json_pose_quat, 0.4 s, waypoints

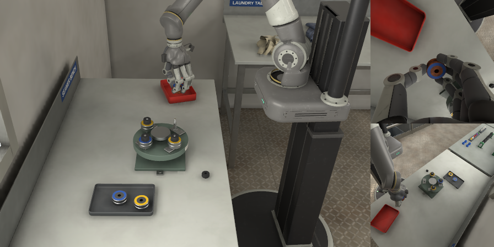R 463 -164 131, -5 7 -100, -60 80 9, 41, tips 0 -24 174, 30 18 177, 0 40 178, -30 18 176. Camera 547 1301 949, -7 -82 -57, -100 7 2
{"arm": {"position": [0.463, -0.164, 0.131], "rotation": [0.012, 0.316, -0.948, -0.042], "gripper": 0.041, "thumb": [0.000, -0.024, 0.174], "index": [0.030, 0.018, 0.177], "middle": [0.000, 0.040, 0.178], "ring": [-0.030, 0.018, 0.176]}}

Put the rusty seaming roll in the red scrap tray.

{"arm": {"position": [0.445, -0.318, 0.084], "rotation": [0.005, 0.110, -0.993, -0.038], "gripper": 0.025, "thumb": [0.000, 0.000, 0.164], "index": [0.030, 0.010, 0.174], "middle": [0.000, 0.019, 0.173], "ring": [-0.030, 0.011, 0.173]}}
